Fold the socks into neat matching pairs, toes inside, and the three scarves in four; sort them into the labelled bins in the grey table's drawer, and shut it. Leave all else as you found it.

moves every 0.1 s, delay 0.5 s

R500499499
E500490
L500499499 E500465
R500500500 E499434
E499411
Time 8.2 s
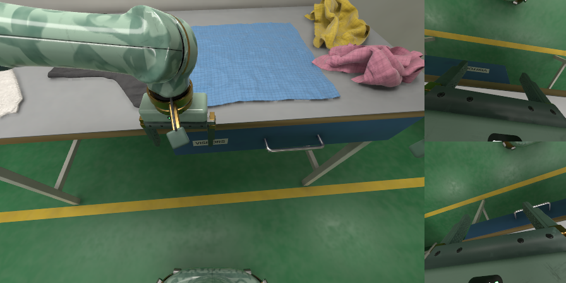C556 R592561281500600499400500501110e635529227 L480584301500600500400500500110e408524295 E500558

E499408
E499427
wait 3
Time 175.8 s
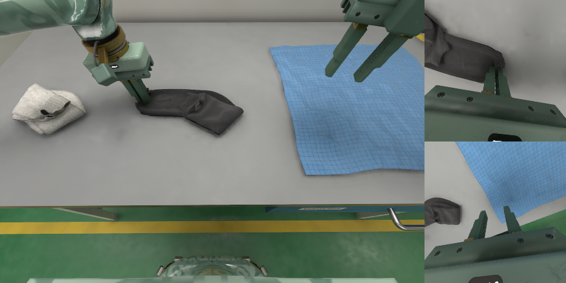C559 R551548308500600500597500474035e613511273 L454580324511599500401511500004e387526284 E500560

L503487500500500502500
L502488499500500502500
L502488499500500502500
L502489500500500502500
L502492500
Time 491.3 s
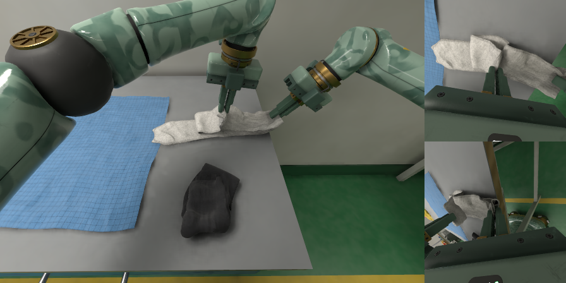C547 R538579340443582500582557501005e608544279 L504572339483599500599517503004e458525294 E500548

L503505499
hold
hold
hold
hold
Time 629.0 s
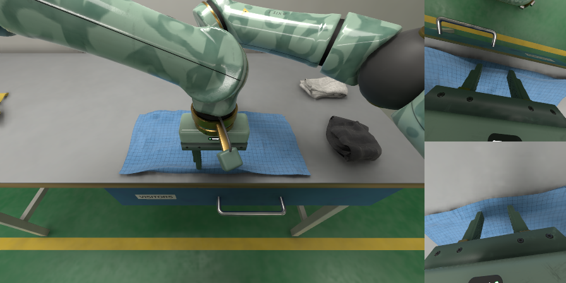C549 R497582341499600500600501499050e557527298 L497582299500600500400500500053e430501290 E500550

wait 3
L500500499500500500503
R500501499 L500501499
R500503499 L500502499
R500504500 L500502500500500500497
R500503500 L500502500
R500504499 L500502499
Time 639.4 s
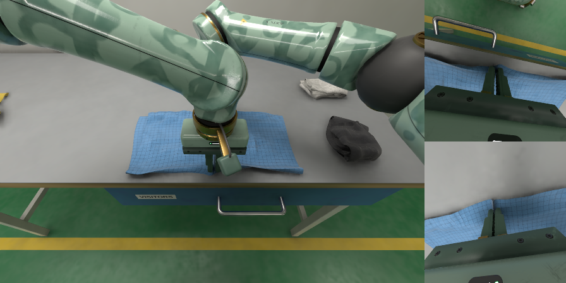C549 R497584341501600500600499499002e556528298 L497584299500600499400500500005e431502290 E500550

R500497491494500500500
R500497489495500500500
R500498489495500500500
R500499490496500500500
R500500494498500500500
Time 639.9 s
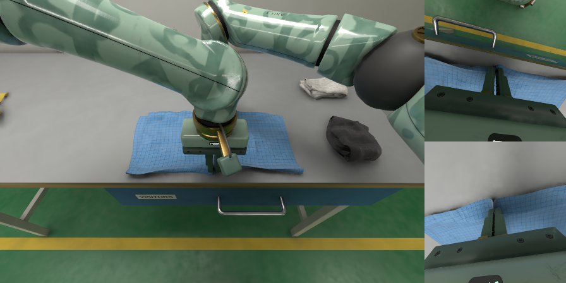C549 R497581339500600491600500500002e554526298 L497584299500600500400500500005e431502290 E500550

hold
hold
hold
R500502497503500499500
R500504495506500499500
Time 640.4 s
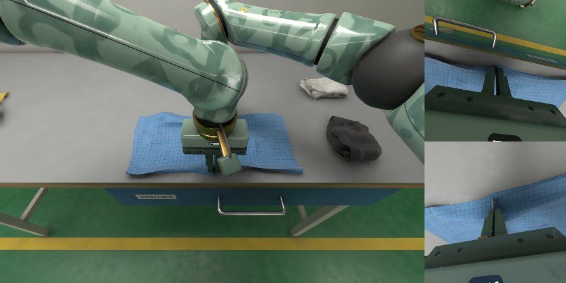C549 R497580334499599483600500500002e554526298 L497584299500600500400500500005e431502290 E500550

R500505495507500500500
R500505496506501500500
R500502497504500500500
R500500499
R500499500500500500500
hold
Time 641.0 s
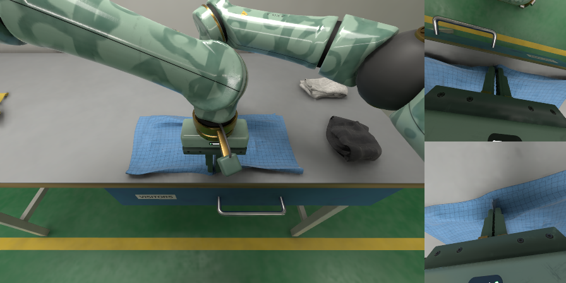C549 R497582333500599488600500500002e558527298 L497584299500600500400500500005e431502290 E500550

R500500499
hold
R500501499
R500502499
R500502500500500500511
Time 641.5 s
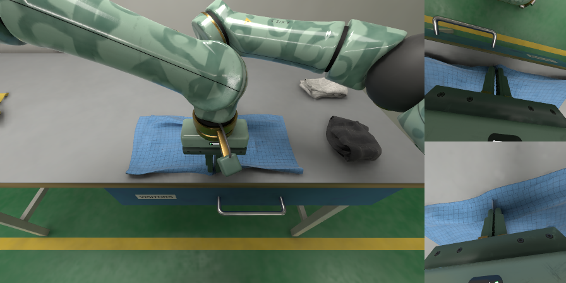C549 R497583332500600493600500499002e559527298 L497584299500600499400500500005e431502290 E500550

hold
hold
R500498499
R500497499500500500503
R500499499
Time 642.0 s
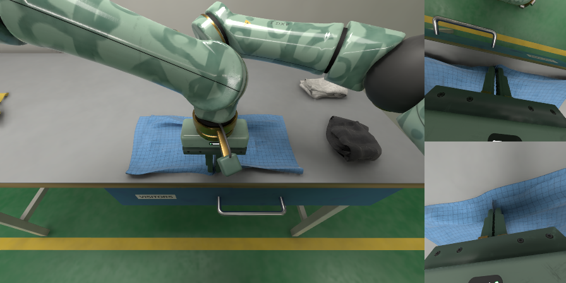C549 R497584332500600493600500499012e560528298 L497584299500600500400500500005e431502290 E500550

R500501500500500500507
hold
R500501499500500500508
R500502499
R500502499500500500507
hold
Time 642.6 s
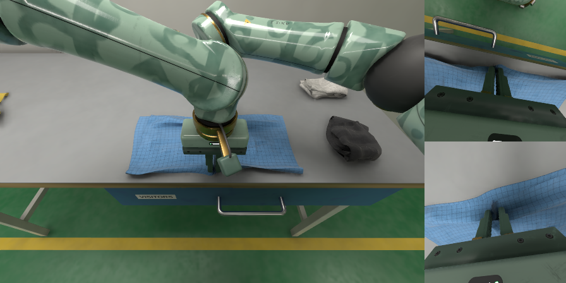C549 R497584332500600493600500499023e559528298 L497584299500600500400500500005e431502290 E500550

R501502499500500500507
hold
R501502500500500500508
hold
hold
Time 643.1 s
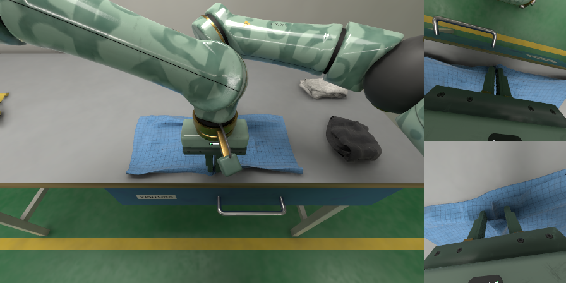C549 R497584332500600493600500499037e559528298 L497584299500600500400500500005e431502291 E500550

hold
R500496500
R500493500
R500491500500500501500
R500492501500499501500
R500494504499497500500
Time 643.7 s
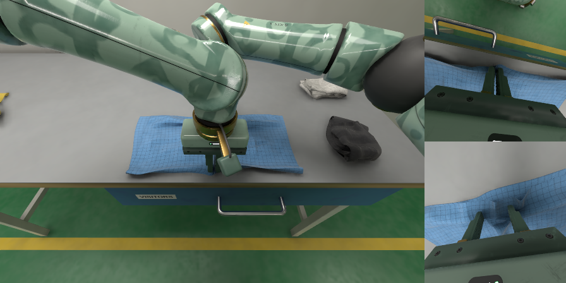C549 R497584332501600493600499500052e559528298 L497584299500600500400500500005e431502291 E500550

R500496506498496500500
R500498509499496500500
R500499511499495500500
R500499511499496500500
R500499510499497500500
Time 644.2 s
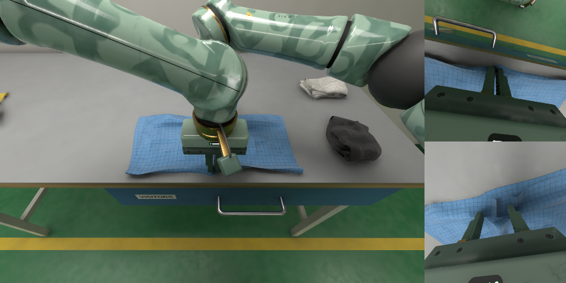C549 R497581333500600492600500502052e558526298 L497584299500600500400500500005e431502290 E500550

R500499506
hold
hold
R500503499501500500500
R500506498
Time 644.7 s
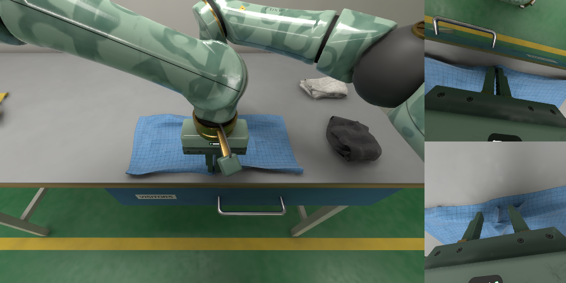C549 R497580339501599489600500509052e552525298 L497584299500600499400500500005e431502290 E500550

R500507498
R500506498
hold
R500501499
R500500500
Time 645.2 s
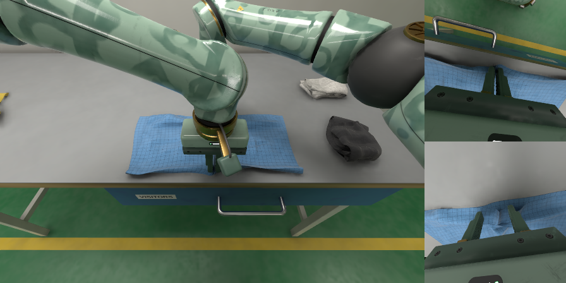C549 R497581339501599490600500510052e552526298 L497584299500600499400500500005e431502290 E500550

hold
hold
R500500499
R500502499
R500503500
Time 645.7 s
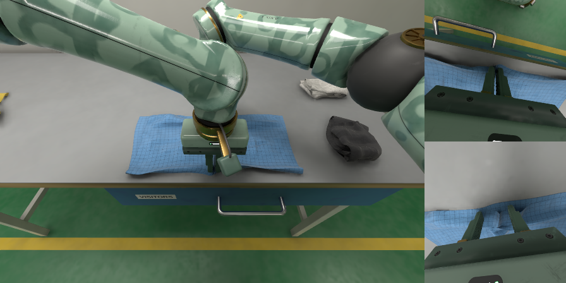C549 R497583339501599490600500510052e553527298 L497584299500600499400500500005e431502290 E500550

R500503500
hold
R500503500500499500500
hold
hold
R500503500
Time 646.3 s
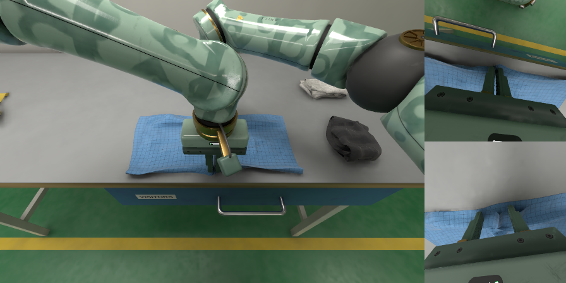C549 R497584339501599490600500510052e553527298 L497584299500600500400500500005e431502291 E500550

R500503500500500501494
hold
R499503500500500501490
R499503500500500501490
R498503499500500501490
hold
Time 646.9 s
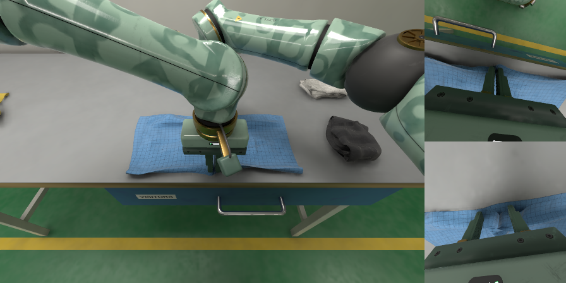C549 R497584339502599490599499510052e552527298 L497584299500600500400500500005e431502291 E500550

R497503499500499501490
R497502499500499501490
R497502499499500501496
hold
R498503499500499500495
R498503499
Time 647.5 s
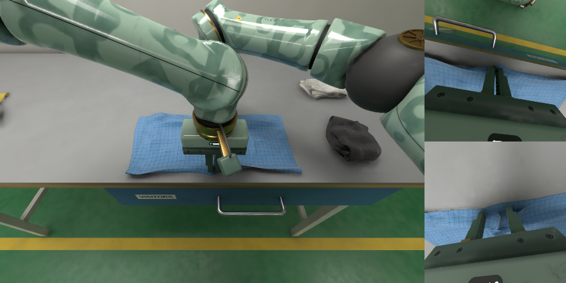C549 R497584339501600491600499510043e552527298 L497584299500600500400500500005e431502291 E500550

R498503499500500501495
R498503499
R498503499499500500496
R497503499
R498503499500500500495
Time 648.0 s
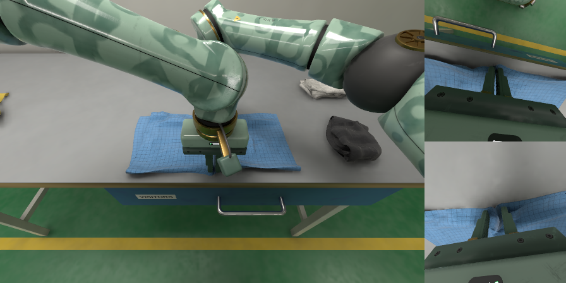C549 R496584339502600491599499510026e551527298 L497584299500600500400500500005e431502291 E500550

R498503499
hold
hold
R499503499500499501493
R499503499500499501493
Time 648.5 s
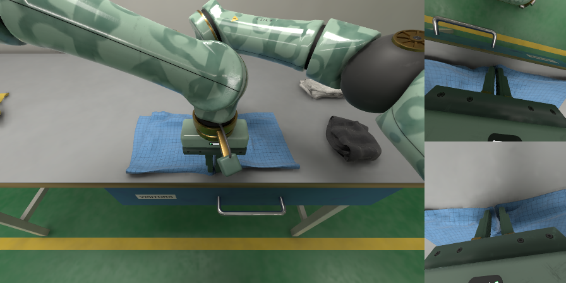C549 R495584339502600490600499510014e551527298 L497584299500600500400500500005e431502291 E500550

R500503499499500500500
hold
hold
hold
hold
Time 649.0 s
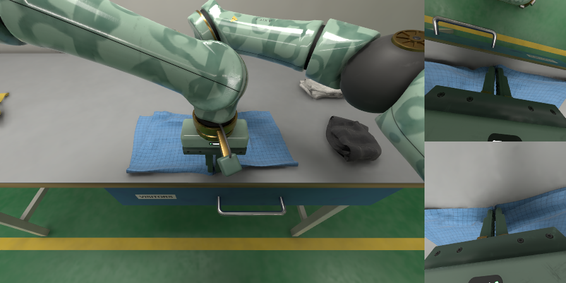C549 R495584339501600491599500510004e551528298 L497584299500600500400500500005e431502291 E500550

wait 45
R500497500501501500500 L500495499
R501492500502503500500 L499490499
R502486500503504500495 L499486499501500500495
R502484500504504500500 L499484499
R503483500504504500500 L499484499
R503482501504504500500 L499484499
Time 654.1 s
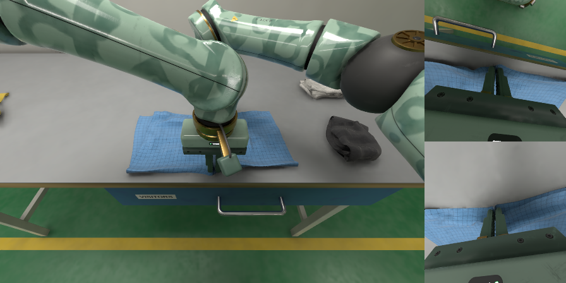C549 R495584339501600491600500510003e551527298 L497583299500600499400500500005e431502290 E500550

R502481501504504500500 L499482499500501500500
R501480501504503500500 L499481499501501500500
R501479502503503500500 L498479500502501500500
R501478502503502501500 L498479500502502500500
R500477502503502500500 L498478501502502500500
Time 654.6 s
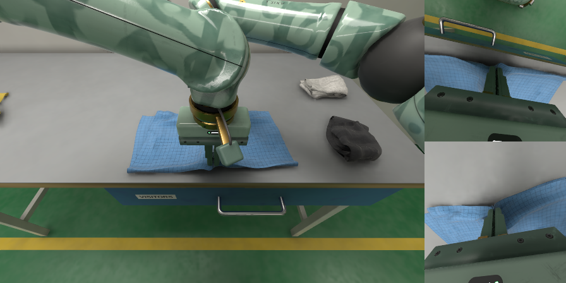C549 R496575339500600498600500502003e555522297 L496575299500600501400500500002e429497287 E500550

R501476503503503500500 L498477501502502500500
R500475504503502500500 L497476502502502500500e495494495
R501475504503502500500 L497475502503502500500e493499498
R501475505503504500500 L496476502503503501500e494498497
R501475506504505500500 L496476504503505501500e494499498
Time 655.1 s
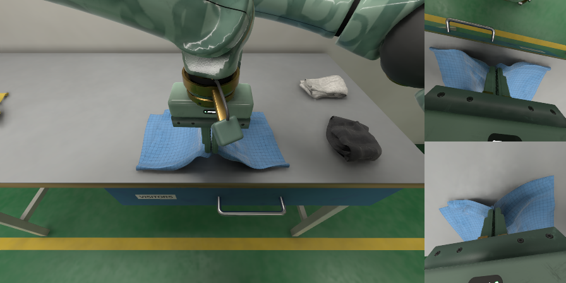C549 R497564340500600503600500497003e556515296 L495564299500600504400500503002e427491284 E500550

R503473507504507501500 L494474506503508501500e494500499
R506472508504510501500 L491473507503510502500e493498497
R508472509504512501500 L490473509503511502500e493497496
R510474509504512501500 L491474511503511502500
R511479507504512501500 L493479511503511502500
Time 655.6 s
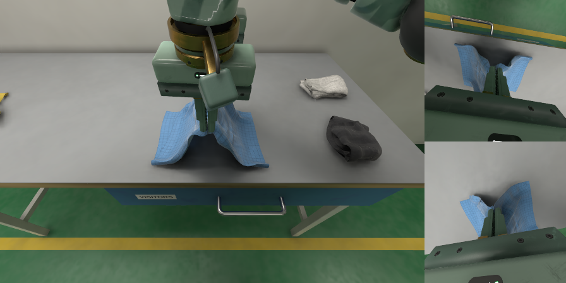C549 R497551342500600508600501491003e554508293 L494550301500599510400499510002e423489281 E500550

R512484505503512502500 L495485511503512502500
R512489504502512502500 L496490511502512502500
R512493502501512502500 L498493511501512502500
R512494500500513502500 L499495511500513502500
R513495499500513502500 L500495511500512502500
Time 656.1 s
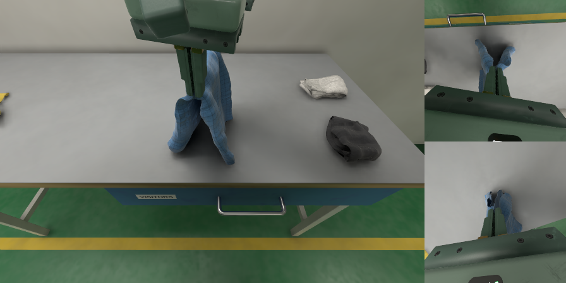C549 R501537346500599515595505471003e553502290 L489537307500599516405495529002e420488280 E500550

R513496499500512502500 L500496511500512502500
R514496499499512502500 L500496511501512502500
R515496499499513502500 L500496511501512502500
R515496499500513501500 L500497510500513502500
R514497499500512501500 L500498510500513503500
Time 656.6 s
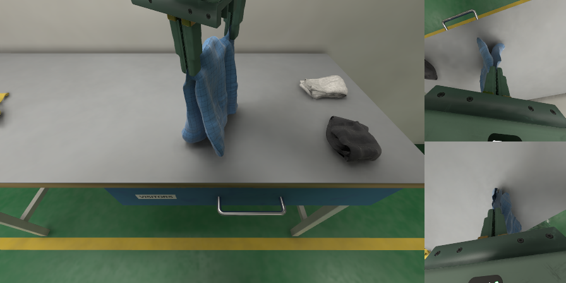C549 R508533347500598518585509449003e559500289 L488533313500599517414492551002e420491282 E500550

R514498500499512502500 L500498510501512503500
R514498500499512502500 L500497511501512502500
R514498499500512502500 L500498511500512502500
R513498498500511502500 L500499510500511502500
R513499499500511502500 L500499510500511502500
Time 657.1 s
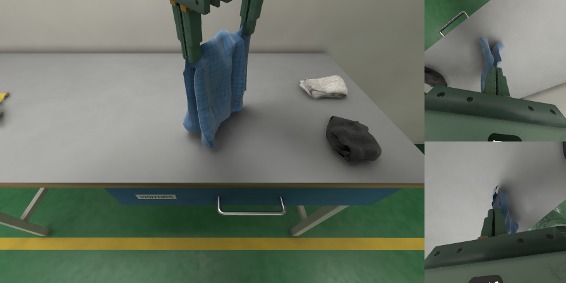C549 R516532347500598518571512430003e565499289 L488531319500599517430488570002e422494285 E500550

R512499499499512502500 L500500510500511502500
R511499498499511501500 L502500510500511501500
R511499497499511501500 L503499510500511502500
R511499496499511501500 L504499509500510502500
R511499496499510502500 L505499509500510502500
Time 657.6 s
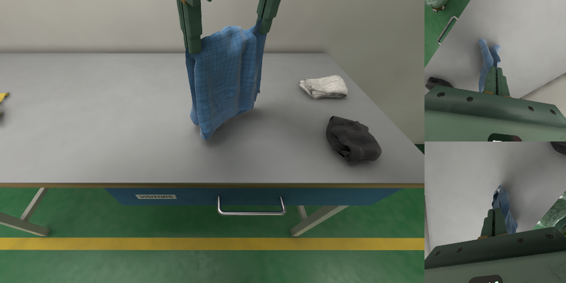C549 R523531347500598517553515416003e571500288 L488531326500599517448486584002e425498288 E500550

R510499496500510502500 L505500509500510502500
R510500495499510501500 L506500509500510501500
R509500495499509501500 L506499508500509501500
R508499495499508501500 L506499508500509502500
R509499495499508501500 L507500508500509502500
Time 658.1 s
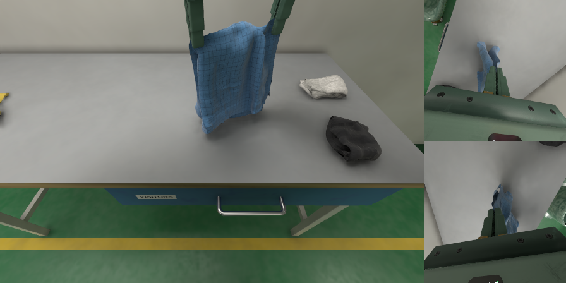C549 R529531346500599516533515407003e577500287 L490531332500599516467485593002e430501290 E500550

R508500495500508501500 L507500507500508501500
R507500495500508501500 L506500507500507501500
R507499495499507501500 L506500507500507501500
R506499495499507501500 L506500506500507501500
R506500496499506501500 L505499505500506501500
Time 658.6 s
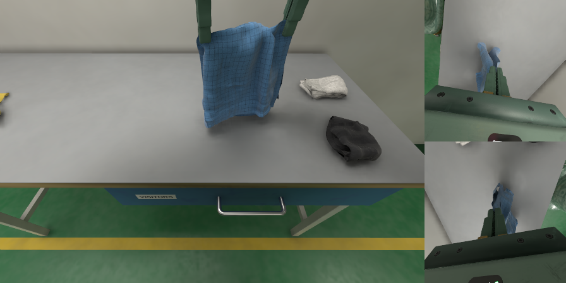C549 R534531344500599515516514402003e581501285 L493531337500599515485485598002e437504291 E500550

R505500496500505501500 L504499505500505501500
R503499497500503500500
R501499499 L501500500500501500500
L500499499
hold
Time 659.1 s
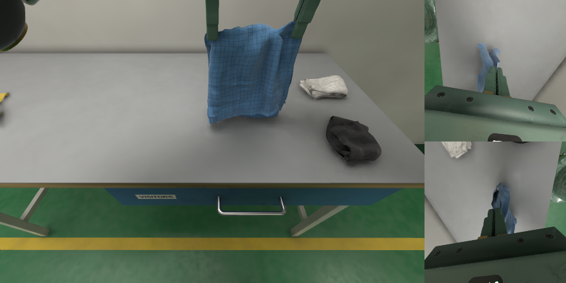C549 R538532342500599514502514401003e586501284 L497531341500599514498486599002e445506292 E500550

hold
hold
R499499499
R499498498
hold
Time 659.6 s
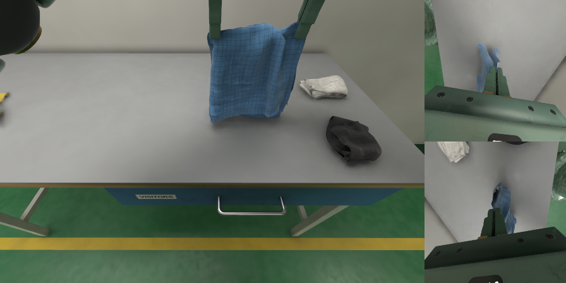C549 R539532341500599514500514401003e586501284 L497531342500599514501486599002e446506292 E500550

R500499499
hold
hold
hold
hold
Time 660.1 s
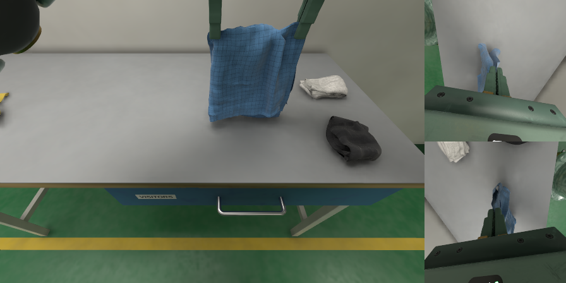C549 R539531341500599514500514401003e586501284 L497531342500599514501486599002e446506292 E500550

hold
hold
hold
R501502496 L500503497
R501505494500501501500e508508500 L500506494
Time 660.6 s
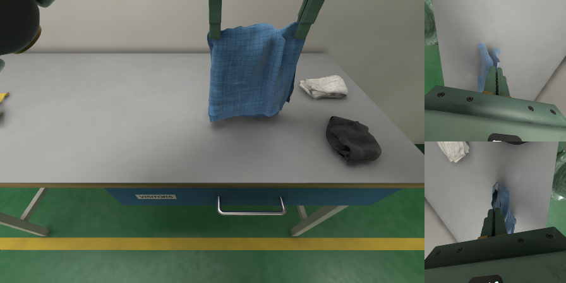C549 R539532341500599514500514401003e586501284 L497531342500599514501486599002e446506292 E500550

R502507493e509510501 L500508492
R503509492 L501509492
R502508491 L500509491
R502510490 L500510490
R502511490 L499511490501500500500
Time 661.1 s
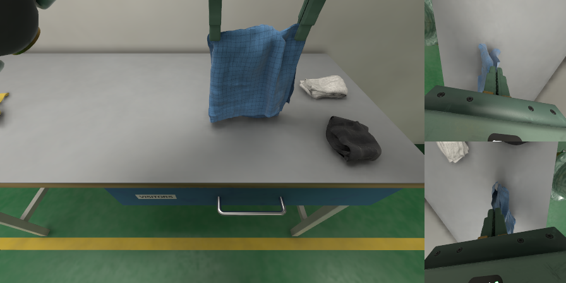C549 R539532340500599514499514401003e588503284 L497532340500599514500486599002e445507292 E500550

R502511489 L500512489
R502511488 L499512488
R502512488501500500500 L499512488
R502513487 L499512487
R501514486 L500513486501500501500
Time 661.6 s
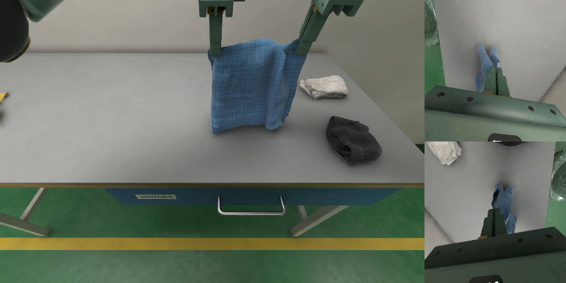C549 R540538335499599514499514401003e593507283 L498538336501599515501485599002e439510294 E500550

R501513486 L499513486
R501514486500500499500 L499514486
R501514485 L499514485500500500500
R500514485 L499514485
R500513484501501500500 L499514485
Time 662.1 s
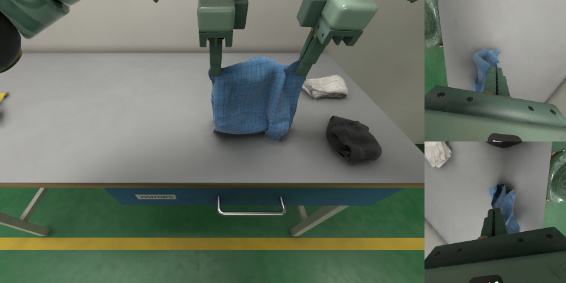C549 R541546329499599515499515401003e599512281 L498546329500599516501484599002e433513295 E500550

R501514484 L499514484
R501514484 L499514484
R500514484 L500514484501500500500
R500514484 L499514484
R500514483500500499500 L499514484
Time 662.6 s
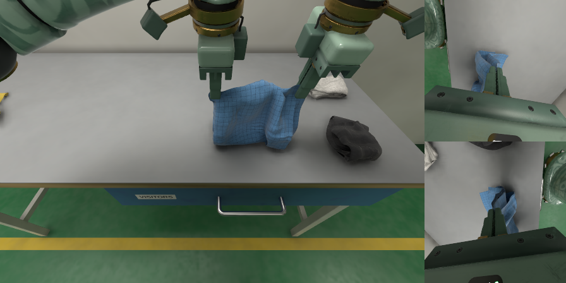C549 R541554321499599516499516401003e604518280 L498554321500599516500484599002e429516296 E500550

R501514484 L499514484
R501514484 L500513484
R500514484 L500513484e500507501
R500513485 L500513485e500507501
R500513485 L499512485e500507501
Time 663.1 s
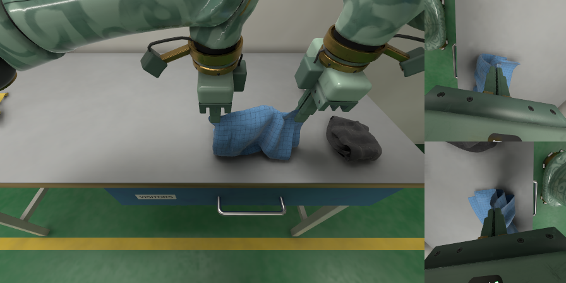C549 R541562312499599517499517401003e608523278 L497562313501598517500483598002e426520296 E500550

R500513485 L499512485
R500512485 L499512486
R501511486 L500511486
R501510486 L500510486
R500509486 L500509486
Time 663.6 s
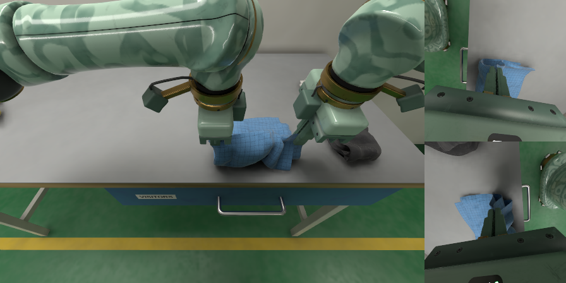C549 R541570304499599517499517401003e611528276 L497570304501598517500483598002e425524297 E500550

R500508487 L499509487
R500508488 L499508487
R500508489 L500507488
R501507489 L500507489
R501505490 L499506490
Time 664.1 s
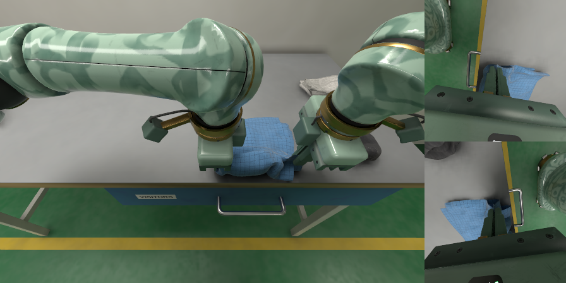C549 R541576297499599517499517401003e612531275 L497576297501598517500483598002e426526297 E500550

R500504491 L499504492
R500503494 L499502495
hold
hold
hold
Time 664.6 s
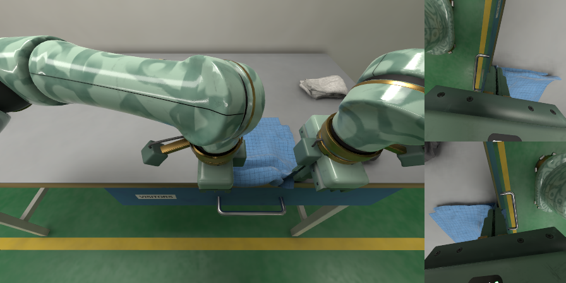C549 R541581291499599517499517401003e613534274 L497581291500598517500483598002e427527297 E500550

R500499499500500499510 L499500498500500501511
R500499498500500499516 L500500497500500501516
R500500497 L500500497
R500500497500500500507 L500500497500500500508
R500499497 L500499497
R500499497 L500499496
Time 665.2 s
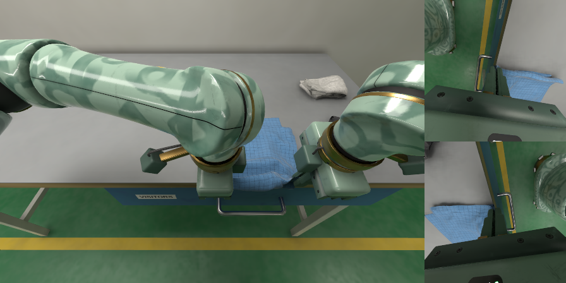C549 R541581289499599517499517401005e613534274 L497581290501598518500482598003e427527297 E500550

R500499496497500500500 L500499495497500500500e499505501
R500499495494500500500 L500500495493500500500
R500500494493500499500 L500500495492500500500
R500500494493500499500 L500499494493500500500
R500499494493500500500 L499499494493500500500
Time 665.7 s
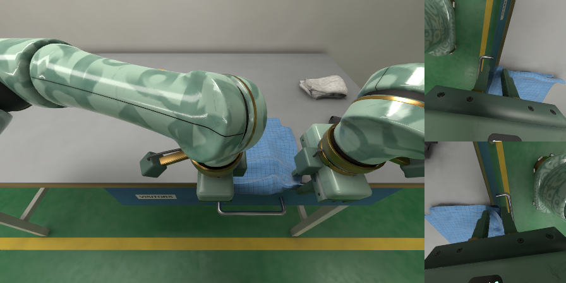C549 R541581288500599517500517401026e613534274 L497581288500598518501482598026e428527297 E500550

R499499495493500500500 L499500495493500500500
R500499497 L500500497495500500500
R500500498
hold
R500499499499500500500 L500499499
